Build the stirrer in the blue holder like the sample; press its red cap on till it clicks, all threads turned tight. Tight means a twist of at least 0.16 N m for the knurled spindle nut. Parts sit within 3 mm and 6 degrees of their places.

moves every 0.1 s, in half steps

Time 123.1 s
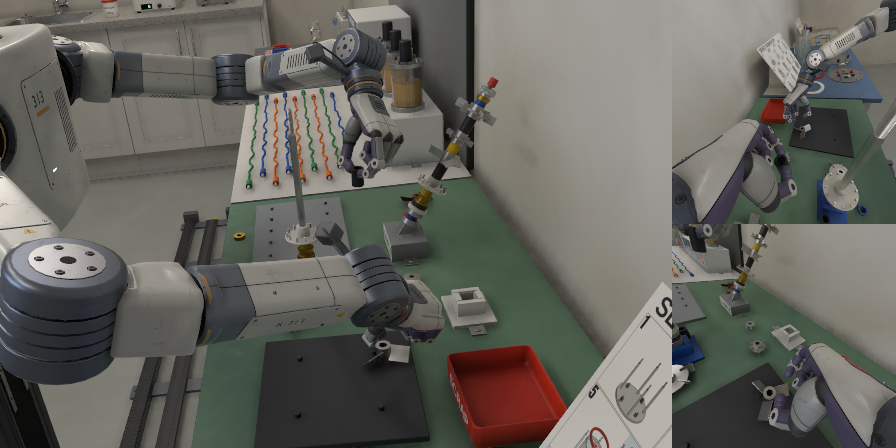C525 R509636443474589537582500558014t518526607i518567608m506543574r490540566l479539559e438570367 L501596500463589474442500581007t518469606i518438608m506455563r490457556l478458551e445575583

L480388523500486500500
L468392521500486500500
L460394521500488500500
L457402518500490500500
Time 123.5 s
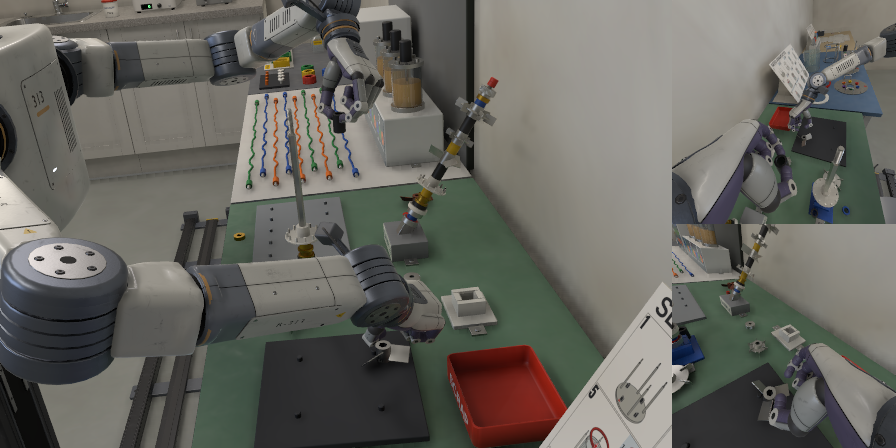C525 R509636443474589537582500558014t518526607i518567608m506543574r490540566l479539559e438570367 L495575504466589470435500576007t518469606i518438608m506455563r490457556l478458551e443565590

L458410514499490502500
L459428504499492502500
L459448491499494502500e491472514
L462470481e495476509
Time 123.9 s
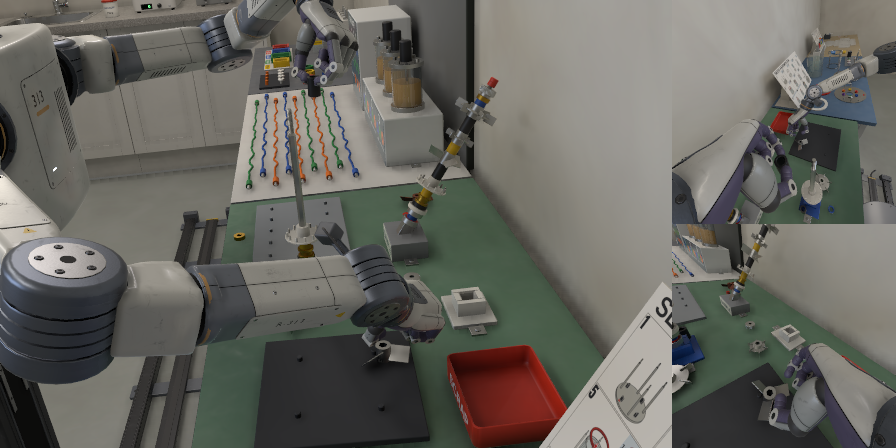C525 R509636443474589537582500558014t518526607i518567608m506543574r490540566l479539559e438569367 L486561504467589468431500572007t518469606i518438608m506455563r490457556l478458551e441558594

L471486480e499484502
L482496484500500500500e500500500
L492498491
hold
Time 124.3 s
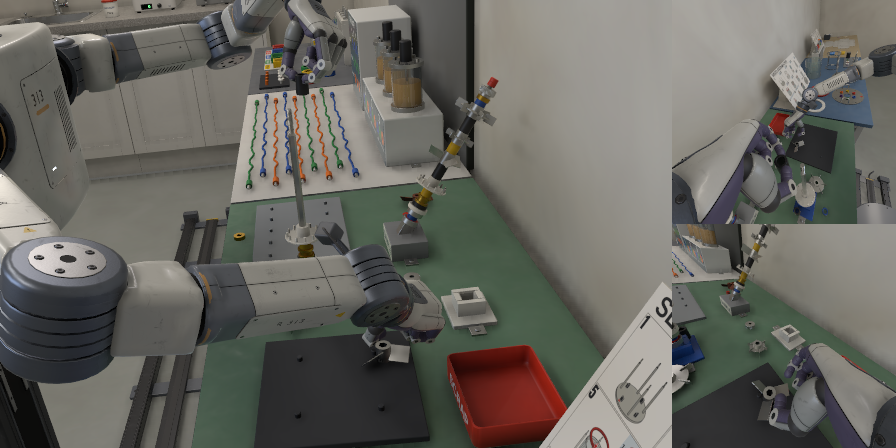C525 R509636443474589537582500558014t518526607i518567608m506543574r490540566l479539559e438569367 L483560501467589468431500572007t518469606i518438608m506455563r490457556l478458551e440557594

L500500500
hold
R499502502 L499500497
R495512509 L490502491501500498500
R489524515500498500500 L481502479
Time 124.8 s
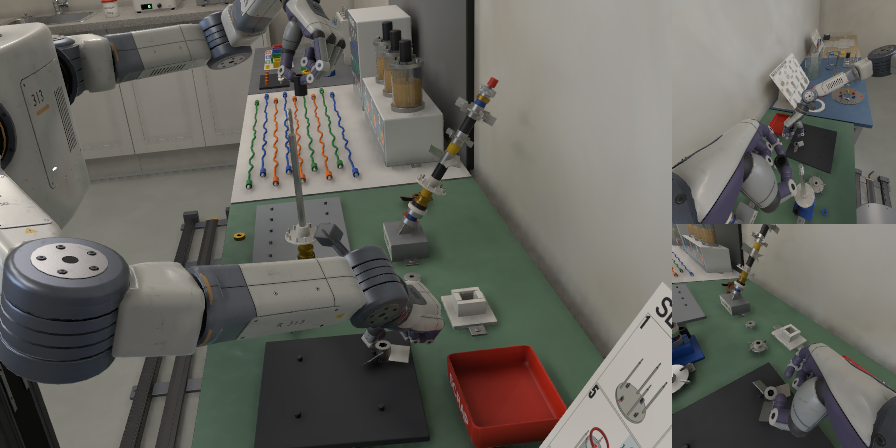C525 R509638444474589537582500558014t518526607i518567608m506543574r490540566l479539559e438570367 L482561500468589469431500572007t518469606i518438608m506455563r490457556l478458551e441557594

R486532518500496500500 L475504473501500496500
R486534518 L475506473499500496500
R489528513500498500500 L481510481
R493524508 L490514491
